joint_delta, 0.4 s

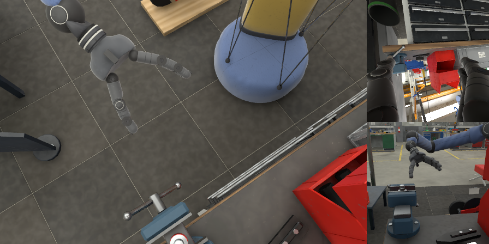R joints 16 72 -4 111 -57 26 -17, 713 -402 977, 39 80 -46, -82 53 21, 152, tips 0 -92 177, 15 90 178, -15 90 178. Torso joints 592. Camera 933 -292 1586, -28 -5 -96, -20 98 0

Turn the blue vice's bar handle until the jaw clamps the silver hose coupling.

R630417385362480574337500t500500500i500500500m500500500
